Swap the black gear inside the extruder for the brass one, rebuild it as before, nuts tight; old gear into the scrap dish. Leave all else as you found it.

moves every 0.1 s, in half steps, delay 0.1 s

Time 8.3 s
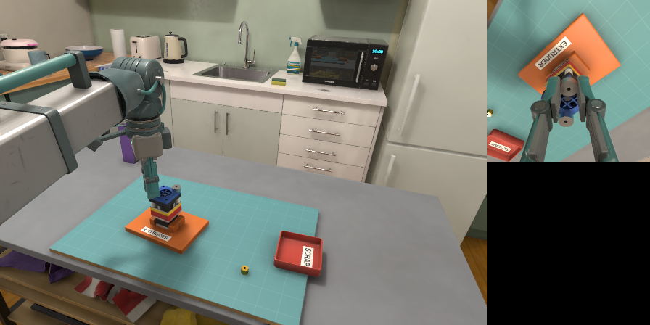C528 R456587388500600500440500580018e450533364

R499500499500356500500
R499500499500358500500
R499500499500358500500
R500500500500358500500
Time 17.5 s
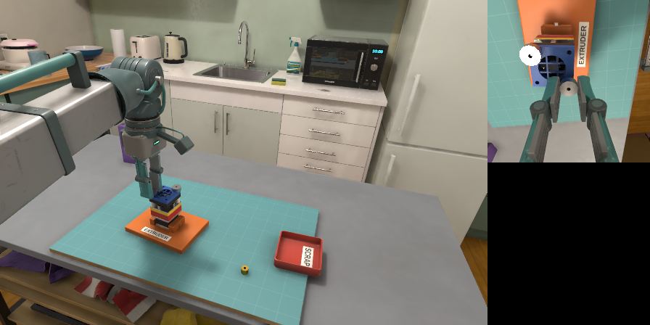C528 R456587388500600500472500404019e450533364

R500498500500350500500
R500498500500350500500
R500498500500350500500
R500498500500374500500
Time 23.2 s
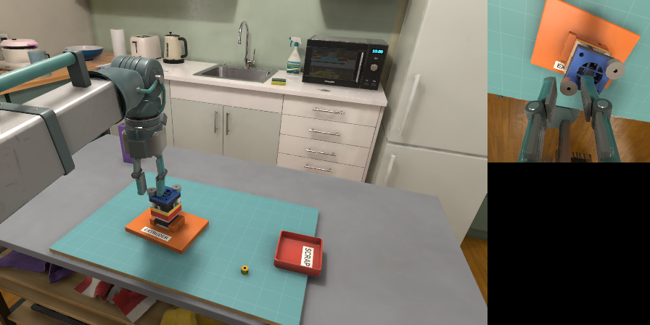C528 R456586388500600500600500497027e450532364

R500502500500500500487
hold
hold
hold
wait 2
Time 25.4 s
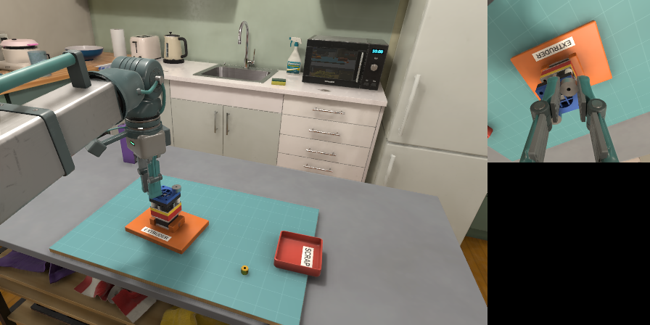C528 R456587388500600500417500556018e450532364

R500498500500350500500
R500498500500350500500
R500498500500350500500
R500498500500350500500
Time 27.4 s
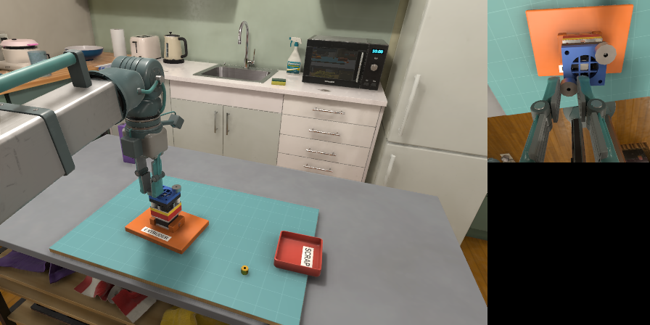C528 R456586388500600500590500456018e450532364

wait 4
R499498499500510500510
R499498499500526500500
R499498499500564500500
R500498500500600500500
R500500500500628500500
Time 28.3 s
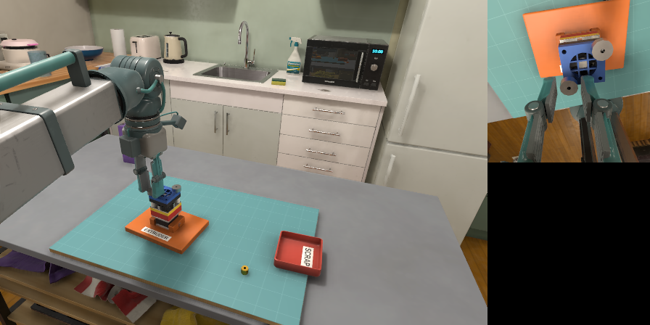C528 R456586388500600500579500439028e450532364

R500500500500640500500
R500500500500646500500
R500500500500648500500
R500500500500648500500
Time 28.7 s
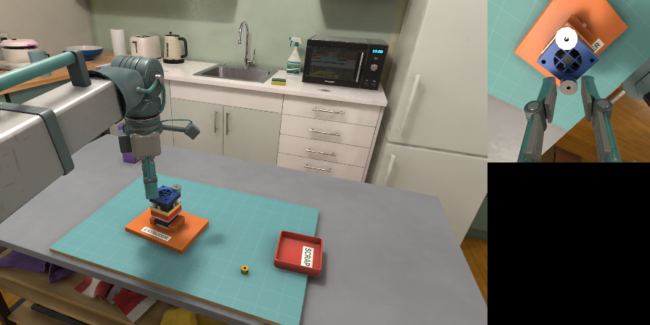C528 R456586388500600500514500401028e450532364

R500500500500648500500
R500500500500648500500
R500500500500648500500
R500500500500648500500
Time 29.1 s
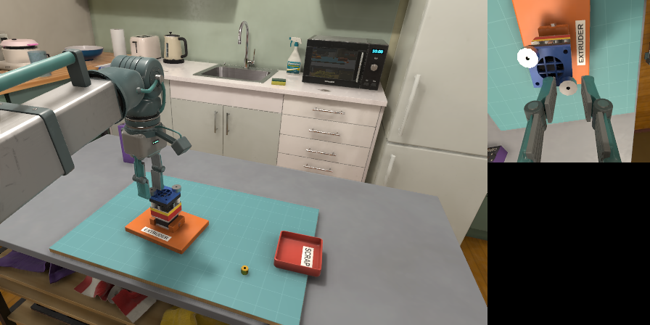C528 R456586388500600500445500416028e450532364

R500500500500648500500
R500500500500648500500
R500500500500648500500
R500500500500648500500
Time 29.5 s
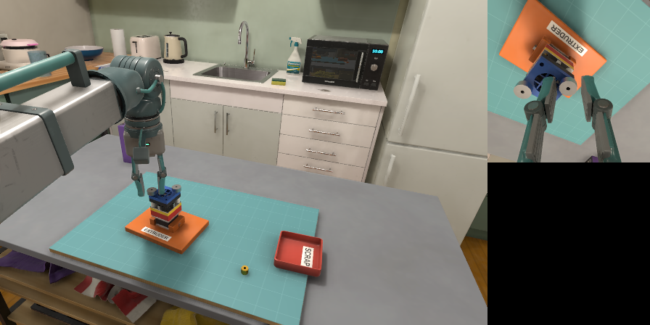C528 R456586388500600500400500493028e450532363

R500500500500650500500
R500500500500650500500
R500500500500648500500
R500500500500648500500
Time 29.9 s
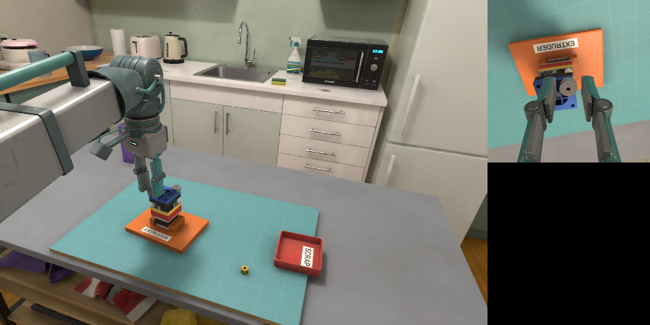C528 R456586388500600500421500561028e450532364

R500500500500648500500
R500500500500648500500
R500500500500648500500
R500500500501648501500
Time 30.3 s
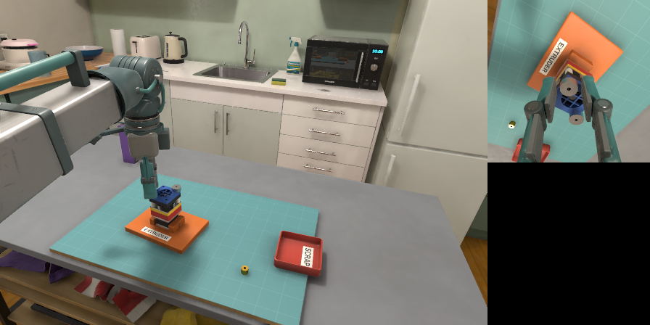C528 R456586388500600500491500600028e450532364

R500500500501648501500
R501500499500648500500
R500500500500648500500
R500500500500648500500
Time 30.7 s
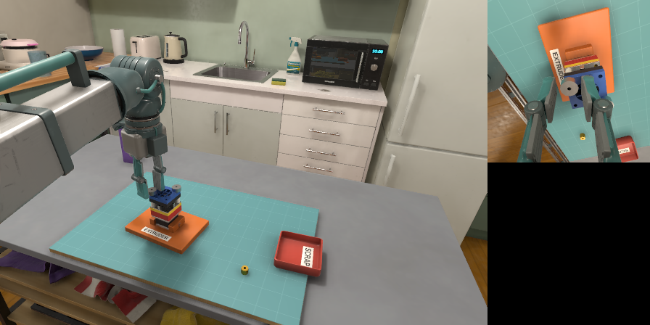C528 R456586388500600500574500567028e450532364

R500500500500642500500
R500500500500604500500
hold
R500500500500524500500
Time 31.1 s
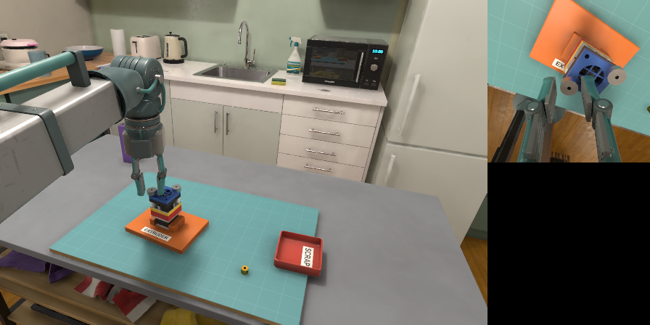C528 R456586388500600500600500503028e450532364

hold
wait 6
R500502500
hold
hold
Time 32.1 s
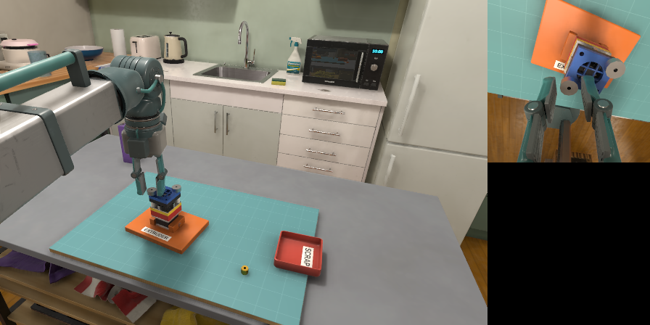C528 R456586388500600500600500497028e450532364

hold
R500500500500500500486
hold
hold
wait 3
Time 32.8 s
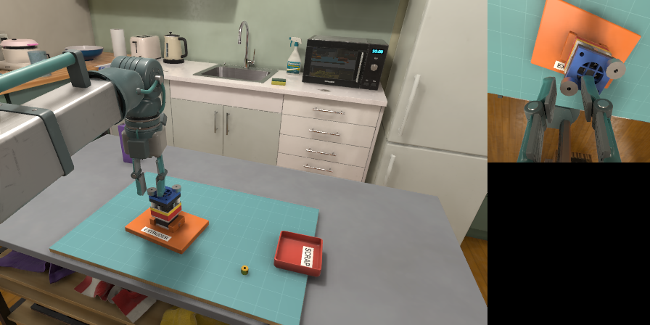C528 R456586388500600500600500497024e450532364

hold
hold
R500500500500492500500
R500500500500454500493
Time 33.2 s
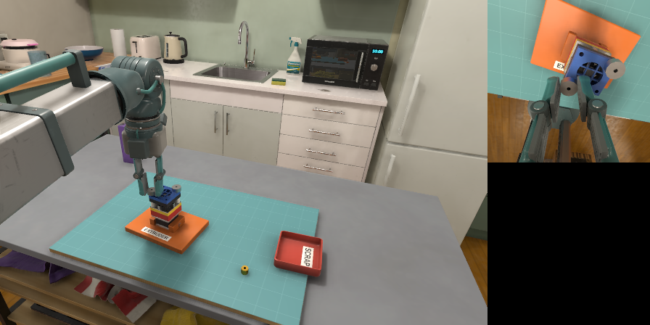C528 R456586388500600500600500497019e450532364

R500500500500410500504
R500500500500374500500
R500500500500358500500
R500500500500352500500
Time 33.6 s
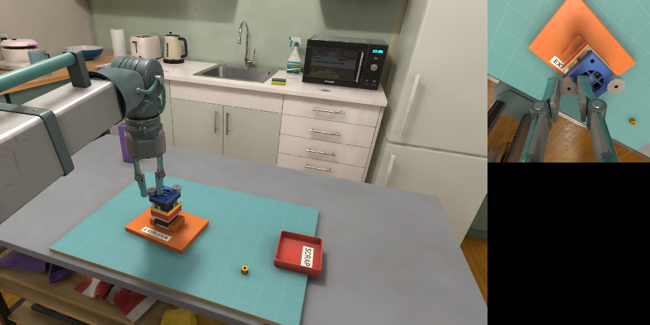C528 R456586388500600500585500553019e450532364

R500500500500350500500
R500500500500350500500
R500500500500350500500
R500500500500350500500
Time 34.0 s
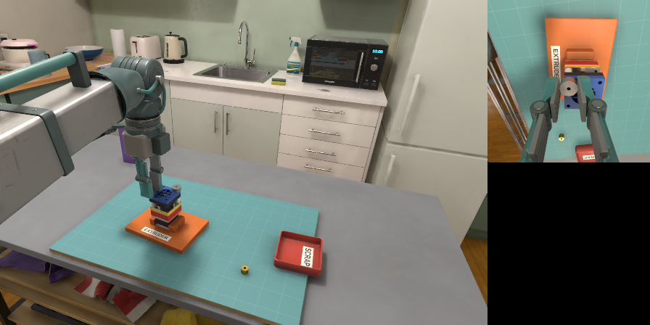C528 R456586388500600500528500596019e450532364

R500500500500350500500
R499500499500350500500
R499500499500350500500
R499500499500348500500
